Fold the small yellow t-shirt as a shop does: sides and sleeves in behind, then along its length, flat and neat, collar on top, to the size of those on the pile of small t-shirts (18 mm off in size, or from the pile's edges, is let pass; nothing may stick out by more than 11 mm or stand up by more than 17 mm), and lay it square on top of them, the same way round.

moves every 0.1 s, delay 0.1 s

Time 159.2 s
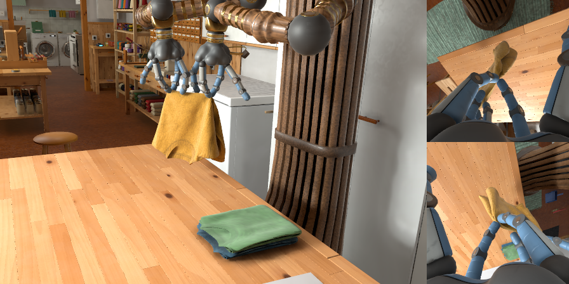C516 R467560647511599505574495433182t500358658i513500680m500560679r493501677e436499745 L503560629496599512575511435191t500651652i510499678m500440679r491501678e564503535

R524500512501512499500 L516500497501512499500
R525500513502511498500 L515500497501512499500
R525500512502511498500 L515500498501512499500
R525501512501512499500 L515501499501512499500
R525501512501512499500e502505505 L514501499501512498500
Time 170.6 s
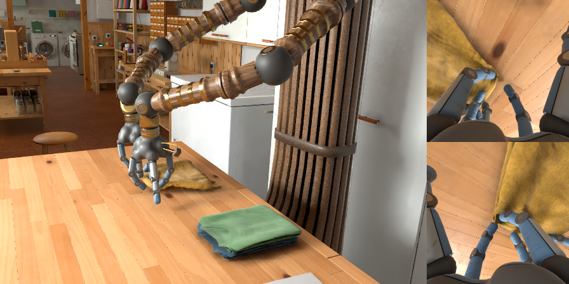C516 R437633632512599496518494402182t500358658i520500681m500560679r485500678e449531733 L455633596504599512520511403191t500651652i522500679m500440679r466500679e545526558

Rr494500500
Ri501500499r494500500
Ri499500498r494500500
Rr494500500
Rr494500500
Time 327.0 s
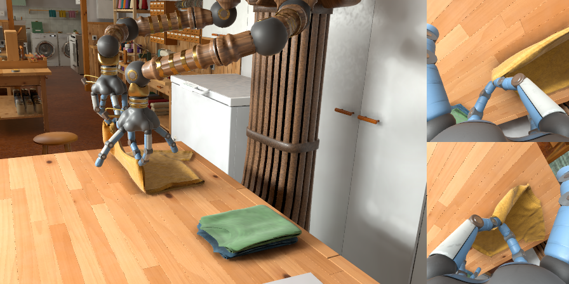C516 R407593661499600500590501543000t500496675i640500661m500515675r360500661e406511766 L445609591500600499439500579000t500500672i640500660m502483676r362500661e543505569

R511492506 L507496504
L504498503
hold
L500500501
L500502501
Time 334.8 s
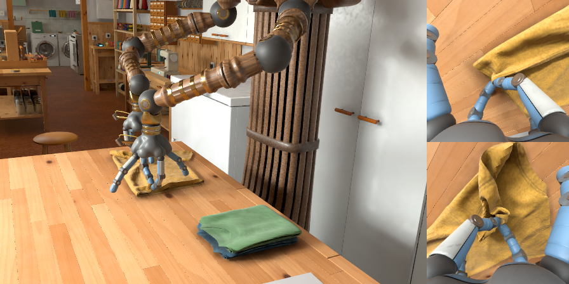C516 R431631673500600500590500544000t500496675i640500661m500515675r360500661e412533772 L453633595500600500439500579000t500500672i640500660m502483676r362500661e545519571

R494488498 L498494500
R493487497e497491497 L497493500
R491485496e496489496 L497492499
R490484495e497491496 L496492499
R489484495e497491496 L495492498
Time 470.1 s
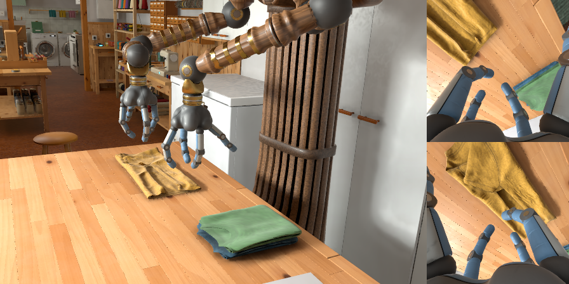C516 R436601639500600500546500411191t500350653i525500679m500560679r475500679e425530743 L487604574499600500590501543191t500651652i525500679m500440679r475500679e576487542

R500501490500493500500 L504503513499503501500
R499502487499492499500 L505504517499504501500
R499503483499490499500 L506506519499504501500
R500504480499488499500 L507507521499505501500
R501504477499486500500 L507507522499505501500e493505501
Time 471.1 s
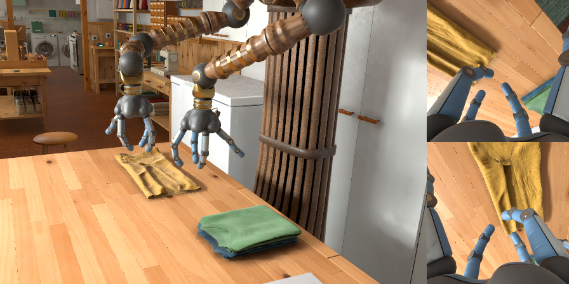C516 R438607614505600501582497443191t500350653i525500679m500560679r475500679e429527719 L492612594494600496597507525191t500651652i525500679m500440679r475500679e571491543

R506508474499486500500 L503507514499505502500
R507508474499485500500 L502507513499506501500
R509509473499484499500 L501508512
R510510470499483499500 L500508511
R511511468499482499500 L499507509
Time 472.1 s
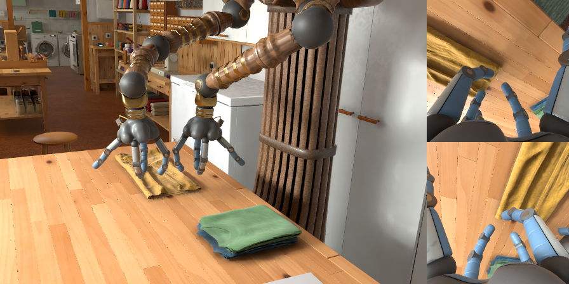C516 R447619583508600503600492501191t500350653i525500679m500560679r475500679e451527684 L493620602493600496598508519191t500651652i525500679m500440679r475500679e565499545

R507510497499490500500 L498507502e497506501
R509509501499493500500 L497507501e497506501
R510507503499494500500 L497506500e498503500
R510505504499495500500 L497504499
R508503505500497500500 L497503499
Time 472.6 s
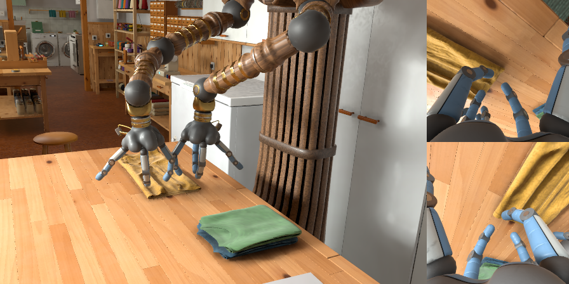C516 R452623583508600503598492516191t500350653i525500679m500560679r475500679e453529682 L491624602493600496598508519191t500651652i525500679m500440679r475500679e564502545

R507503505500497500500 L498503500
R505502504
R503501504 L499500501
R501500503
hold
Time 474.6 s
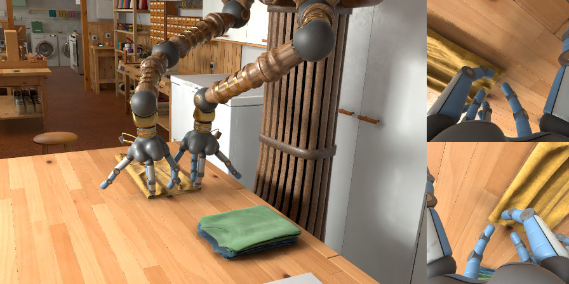C516 R454632583506599510598492519191t500350653i525500679m500560679r475500679e460532677 L490632601489599502597511520191t500651652i525500679m500440679r475500679e569508545

R502508500502500502500 L501509500502500501500
R501505501 L501505500
L500502501
hold
hold
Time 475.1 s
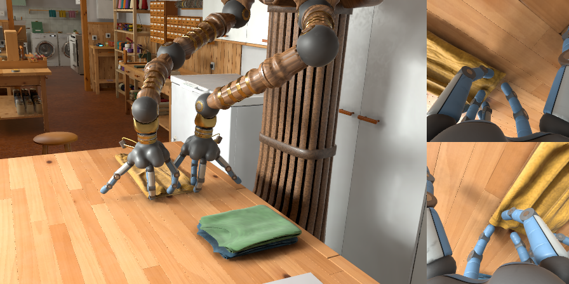C516 R454634583504599512598494519191t500350653i525500679m500560679r475500679e464533674 L490635600488599504597511520191t500651652i525500679m500440679r475500679e570511545

hold
L501499501
hold
hold
L501499501
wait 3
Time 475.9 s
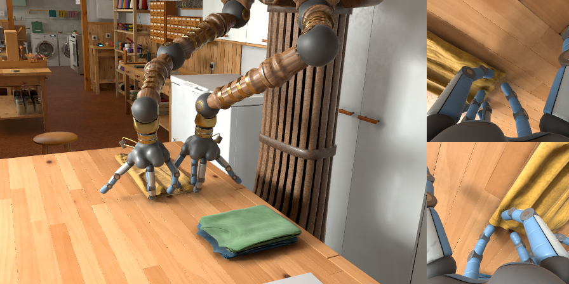C516 R454634583504599512598494519191t500350653i525500679m500560679r475500679e464533674 L490634600488599504597511520191t500651652i525500679m500440679r475500679e570511545

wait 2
R501500502 L500500501
hold
R501501502 L501500502
L501500502
hold
L500501501
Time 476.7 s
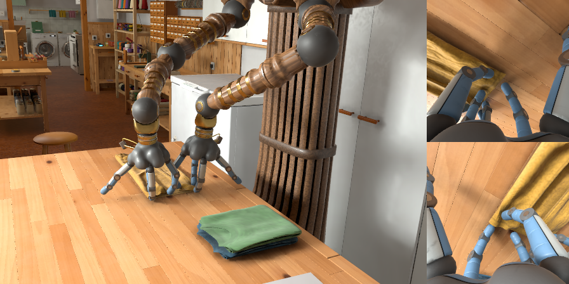C516 R454635583504599512598494519191t500350653i525500679m500560679r475500679e464533674 L490635600488599503597511520191t500651652i525500679m500440679r475500679e570511545

R500500502
hold
R501500503
hold
R501500502 L500500502
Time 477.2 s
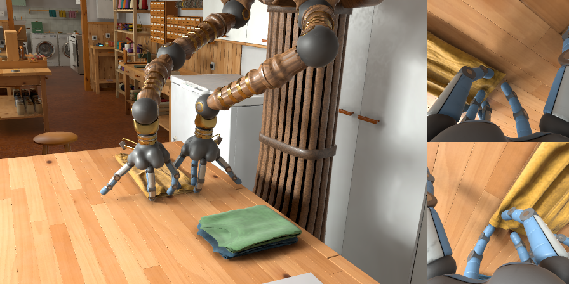C516 R454635583504599511598494519191t500350653i525500679m500560679r475500679e464533674 L490635600488599504597511520191t500651652i525500679m500440679r475500679e570511545

Rr500499500
R501500502
Rr499499500
Rr498499500
Rr497499501
L500500501
R501501502r497500502
L501501501
Rr497500503
hold
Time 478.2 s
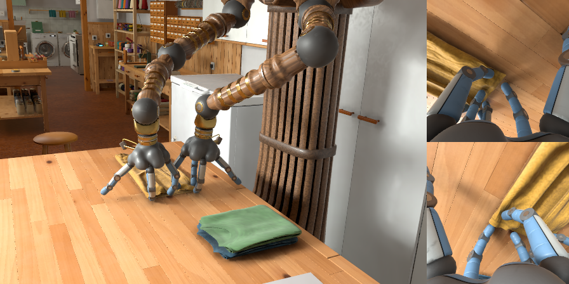C516 R454635583504599511598494519191t500350653i525500679m500560679r476500678e464533674 L490635600488599503597511520191t500651652i525500679m500440679r475499679e570511545

R500502503r496501503 Lr500501500
Rr495501502 L500501501r500502500
Rr494501502
R501502503r493500502
Rr492500502 Lr500502501
Lr499502501
Rr492499503
L500501502501500500500r498501501
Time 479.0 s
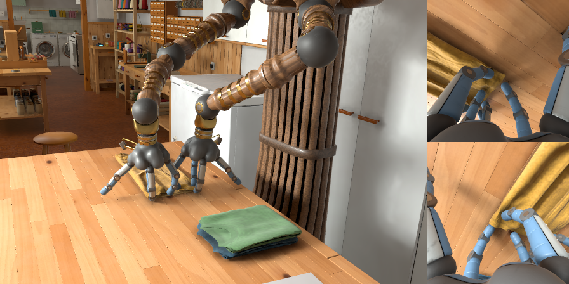C516 R454636583504599511598494519191t500350653i525500679m500560679r475500678e464533674 L490635600488599503597511520191t500651652i525500679m500440679r476500679e570511545

Rr494498503
Rr496498503 Lr498500501
Ri494500500r498499502 Lr497500501
Ri488500494r506500500 Lr497499501
Ri487500493r509500497
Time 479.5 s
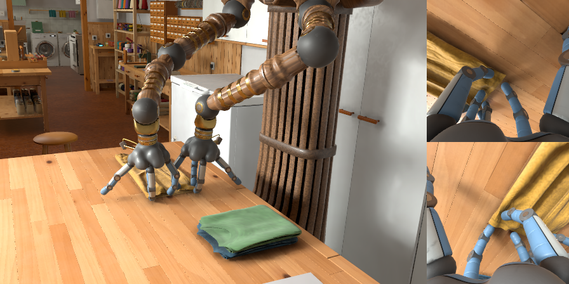C516 R454635583504599511598494519191t500350653i520500678m500560679r476500679e464533674 L490635600488599504597511520191t500651652i525500679m500440679r475500679e570511545

Ri487500493r513500493 Lr497499502
Ri490500495
Ri491500496r506500496 Lr497498502
Ri491500495
Ri491500495
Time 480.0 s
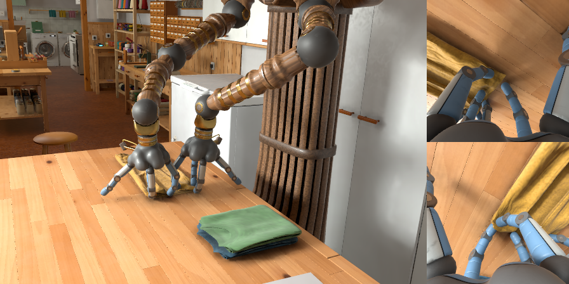C516 R454636583504599511598494519191t500350653i506500671m500560679r487500673e465533674 L490635600488599504597511520191t500651652i525500679m500440679r475500679e570511545

Ri490500494
Ri490500494
Ri490500494
Ri490500494
Ri490500493 Lr496498502
Ri490500493
Ri490500493 Li494500500r496499501
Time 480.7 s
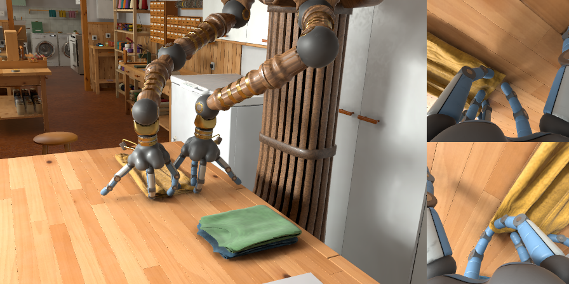C516 R454636583504599512598494519191t500350653i501500669m500560679r483500675e465533674 L490635600488599504597511520191t500651652i525500679m500440679r475500679e570511545

Ri490500493 Li488500494r503500500
Ri490500493 Li487500493r509500498
Ri490500492 Li487500493
Li490500495r506500499
Li491500496
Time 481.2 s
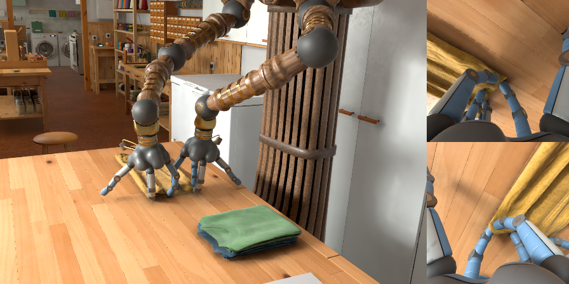C516 R454636583504599512598494519191t500350653i499500667m500560679r482500676e465533674 L490636600488599504597511520191t500651652i509500671m500440679r483500677e570512545

Li491500495
Li491500495r502500500
Li491500495
Li491500495
Li491500494r503500499
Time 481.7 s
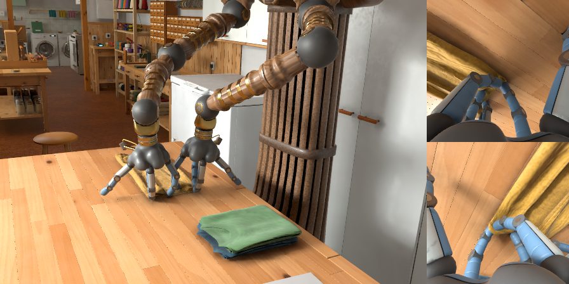C516 R454636583504599511598494519191t500350653i498500667m500560679r482500676e465533674 L490636600488599504597511520191t500651652i499500667m500440679r483500678e570512545

Li491500493r504500499
Li490500493r505500499
Li491500493
L501500501
R500496502500501500500 L501499501499500500500r505500499
R500493503499502499500 L500497502498501499500
R500490504498501499500 L500493503497501499500r506500498
R499489505497500499500 L499489504497500499500
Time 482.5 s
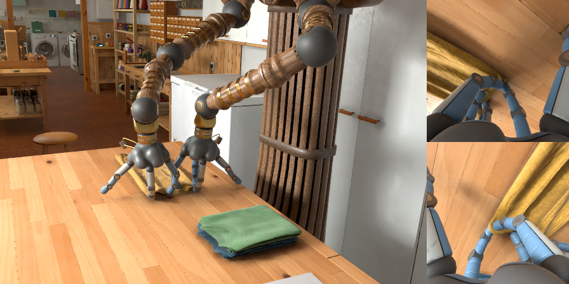C516 R454634583505599510598493518191t500350653i498500667m500560679r482500676e462533676 L490634600489599502598511519191t500651652i496500665m500440679r482500681e569510545

R499487504497500499500 L499487505497499499500r507500498
R500487504497500498500 L500487504497500498500
R500487504 L500488503497500498500
R499488504498499499500 L499489504498500499500
R500491503498499499500 L499491504498500499500
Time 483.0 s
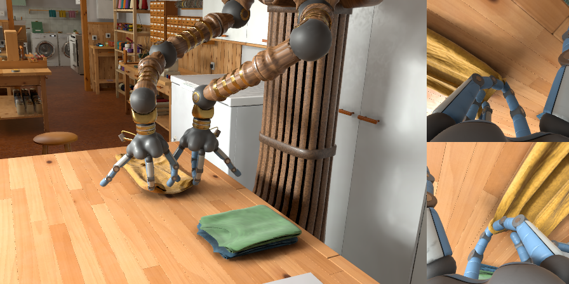C516 R454627584507600505598492519191t500350653i498500666m500560679r482500676e454532683 L490628602491600497598509519191t500651652i496500665m500440679r483500681e565507545

R500494503498500499500 L500494502
hold
hold
hold
hold
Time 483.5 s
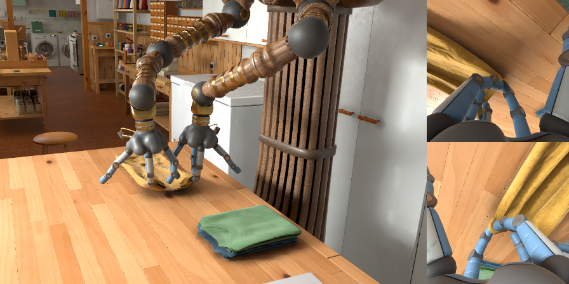C516 R453626585508600504598492519191t500350653i498500666m500560679r482500676e453532684 L489626602492600496598509519191t500651652i496500665m500440679r483500681e564506545

hold
L500499502
R500497502 L500497503e495496501
R500494503499501499500 L500494504499500499500
R499488506498500499500 L499489506498500499500
R497484508497500499500 L497484508497500499500
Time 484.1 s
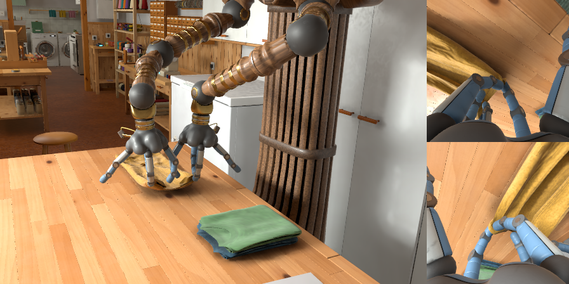C516 R453625585508600503598491518191t500350653i498500666m500560679r482500676e450532687 L489625603493600495598508519191t500651652i496500665m500440679r483500681e562503546

R496482510497500498500e486494514 L496481510496500498500
R496481512497499497500 L495481512496500498500
R495482513496499498500 L495483514496499498500
R495484514496500498500 L495484514497499498500
R495485515497500498500 L494485516497500498500
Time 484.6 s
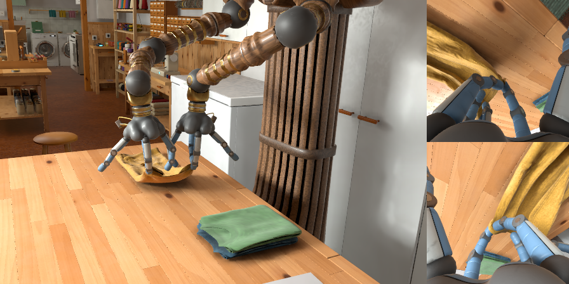C516 R451615590511599496597490520191t500350653i498500666m500560679r482500676e441530698 L487615608496599489598506519191t500651652i495500665m500440679r483500682e553498548

R494486517497500498500 L493487517496500498500e475491509
R493488518497500498500 L492488518496500499500
R491489519497500498500i492500494 L492489519497500498500
R492491519497500498500e490500520 L493491519497500498500
R493493517498500498500 L493493517497500499500
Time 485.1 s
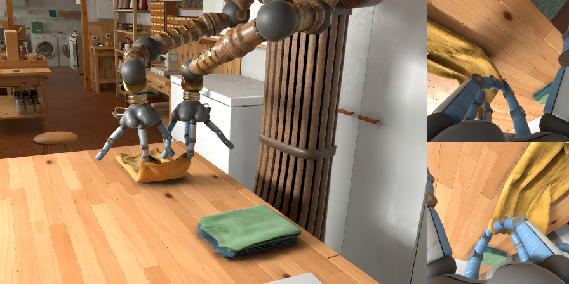C516 R447608599514599490597488521191t500350653i498500666m500560679r482500676e434530712 L483609616499599483598504519191t500651652i495500665m500440679r483500682e539495554

R495495512 L495495513
R498497508499500499500 L498497507
R500498504 L500499504
L500500502
hold
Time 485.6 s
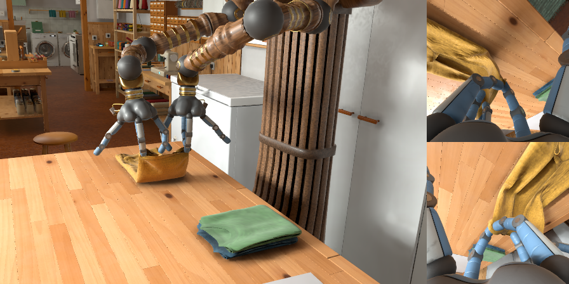C516 R445607603516598488597487521191t500350653i498500666m500560679r482500676e432531716 L481607621500598481598504519191t500651652i495500665m500440679r483500682e535496557

hold
hold
hold
B500496500
B498485500
B497471500
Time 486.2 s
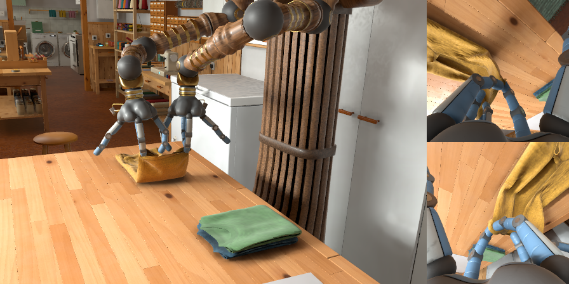C516 R445607604516598488597487521191t500350653i498500666m500560679r482500676e431531718 L480607621499598481598504519191t500651652i495500665m500440679r483500682e534496559

B496457500
B495447500
L499499504499500499500 B494442500
B493441499
B494445499
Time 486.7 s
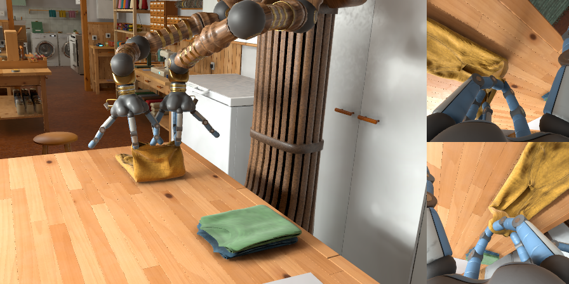C516 R432607629516598488597487521191t500350653i498500666m500560679r482500676e418531744 L468607647500598481598503518191t500651652i495500665m500440679r483500682e521496585

B495452500
B496462500
B497475500
B499489499
hold
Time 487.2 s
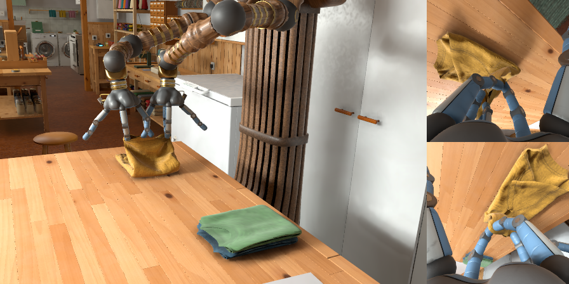C516 R423607648516598488597487521191t500350653i498500666m500560679r482500676e411531760 L459607666501598480598503519191t500651652i495500665m500440679r483500682e514496601

hold
hold
hold
hold
hold
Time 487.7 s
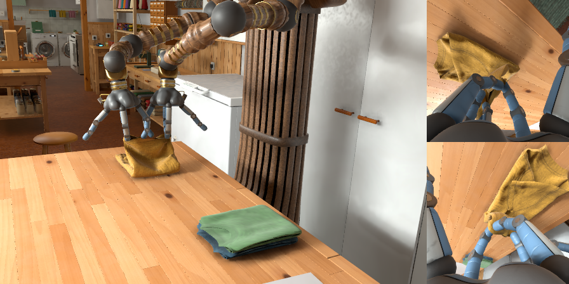C516 R424607647516598488597487520191t500350653i498500666m500560679r482500676e411531760 L459607665500598481598503518191t500651652i495500665m500440679r483500682e514496601

hold
hold
hold
hold
hold
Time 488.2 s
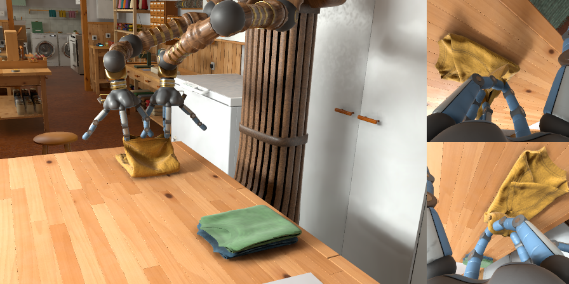C516 R423607647516598488597487521191t500350653i498500666m500560679r482500676e411531760 L459607665500598481598503518191t500651652i495500665m500440679r483500682e514496601

hold
R500500504 L500500503
R499501506499500500500 L499501506499500500500
R497502509498500500500 L497502510498500499500
R495503513497500499500 L495503514497500499500
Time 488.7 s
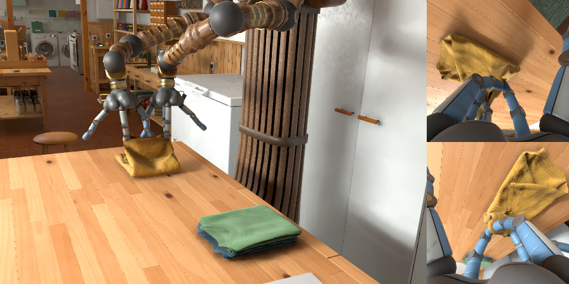C516 R423607649516598487597487521191t500350653i498500666m500560679r482500676e410532763 L459608667501598480598503518191t500651652i495500665m500440679r483500682e511496602

R493506517496500498500 L493506517496500499500
R493508520496500498500 L492508519495500498500
R493509520496500498500 L493508520495500498500e471506523
R493509519495500497500 L493509519495500498500
R493510518495500497500e500511525 L494510518495500498500
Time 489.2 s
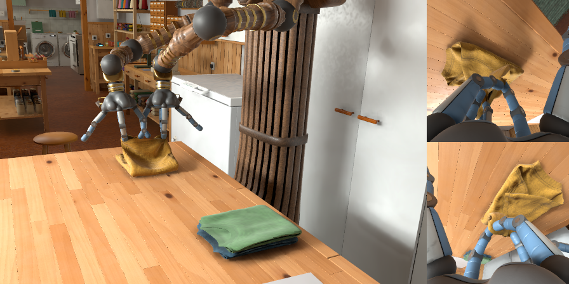C516 R418612659520595478596484522191t500350653i498500666m500560679r481500676e409539778 L454612677504595470598501518191t500651652i495500664m500440679r483500682e497500613

R493510517495500498500 L494510518495500497500
R493511516495500498500 L493511516495500498500
R494512516495500497500 L493513516495500498500
R494513516495500497500 L494513516495500498500
R495514515495500498500 L495513515495500498500
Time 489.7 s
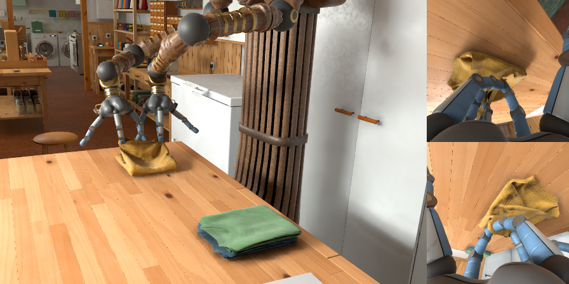C516 R415618667525592470596482524191t500350653i498500666m500560679r481500676e410546792 L450618685509592462598498518191t500651652i495500664m500440679r482500682e485507627

R495513513496500498500 L496513513496500498500
R496511510497500498500 L497511510497500498500
R498507506497500499500 L498507506498501499500
R500504503 L499504503498501500500
L501502502
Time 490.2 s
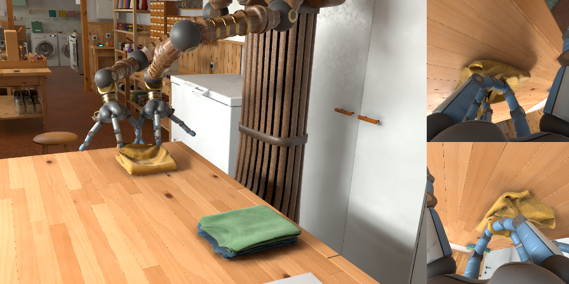C516 R413623672527590465595481525191t500350653i498500666m500560679r481500676e413551799 L448623689512589457598496518191t500651652i495500664m500440679r482500682e479512636

R501500501 Le498497502
hold
hold
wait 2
R501500499
hold
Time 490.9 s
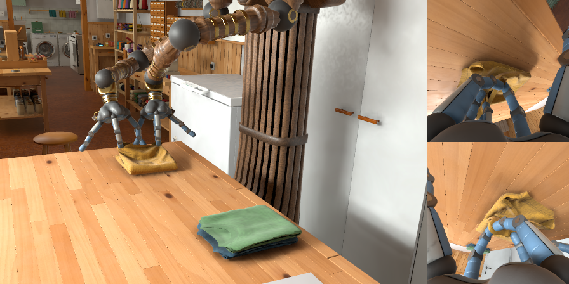C516 R412624672527590465595481525191t500350653i498500666m500560679r481500676e413551799 L448624689511589457598496518191t500651652i495500664m500440679r482500682e479511637

R502499499
hold
hold
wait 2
R500501501 L501500500500499500500
R500502502499499499500 L500501502
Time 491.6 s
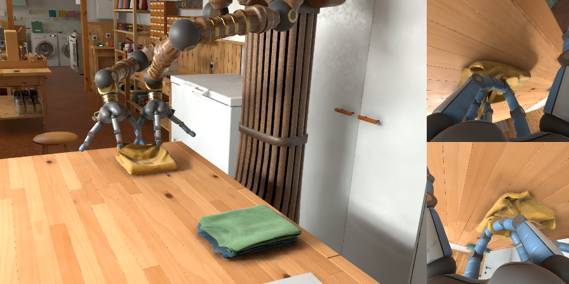C516 R412624671527590465595481525191t500350653i498500666m500560679r481500676e413552799 L448624689511589457598496518191t500651652i495500664m500440679r482500682e479511637

R499503504 L499503504
R498504506498500499500 L499505505499500499500
R499505506 L498506506498500499500
R499506506498501499500 L498506506498500500500
R498506506 L498505506498500500500
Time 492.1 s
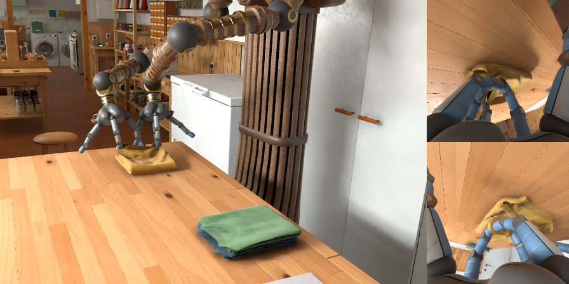C516 R411626674529588463595480526191t500350653i498500666m500560679r481500676e415554802 L447626692513588455598495519191t500651652i495500664m500440679r482500682e476514641

R498506507498500500500e502502505 L499506506498500499500
R499505506498500499500 L498506506
R498505506 L498505506499501500500
R499504504499500500500 L499504504499500500500
R500502503499500500500 L500502502499500500500
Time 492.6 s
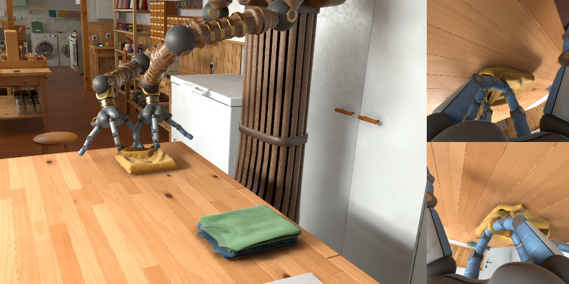C516 R409630678530586459594480526191t500350653i498500666m500560679r481500676e417556806 L445630695514587452598494519191t500651652i495500664m500440679r482500682e474517647

L501501501
hold
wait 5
L501500499
hold
hold
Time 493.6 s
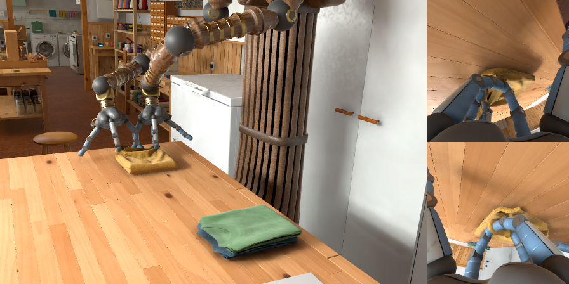C516 R409630678530586459594479526191t500350653i498500666m500560679r481500676e417556806 L445630695514587452598495519191t500651652i495500664m500440679r482500682e474517648

hold
Ri501500503r494500500
hold
Rr494500500
Ri503500504r493500500
Ri503500504r492500501
Ri503500504r492500501
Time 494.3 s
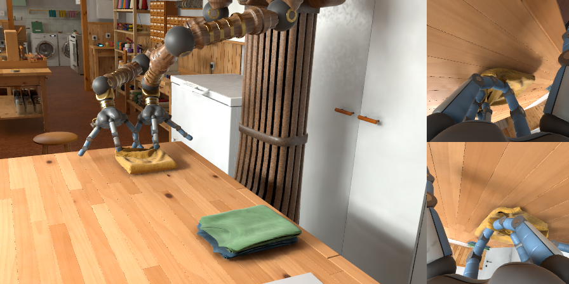C516 R409630678530586459594479526191t500350653i500500671m500560679r474500676e417556806 L445630695514586452598495519191t500651652i495500664m500440679r482500682e474517648

Ri502500502r491500502
Rr490500502
Rr490500502
Rr491500501
hold
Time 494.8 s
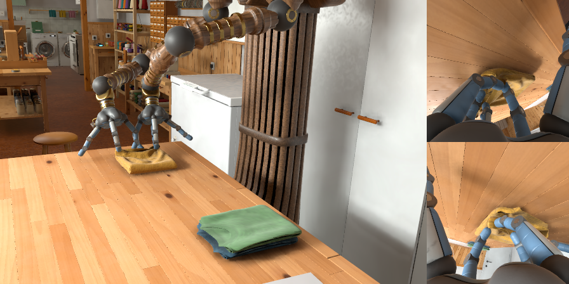C516 R409630678530586459594479526191t500350653i502500674m500560679r460500678e417556806 L445630695514586452598495519191t500651652i495500664m500440679r482500682e474517648

hold
hold
Li502500503r494500500
hold
Lr494500500
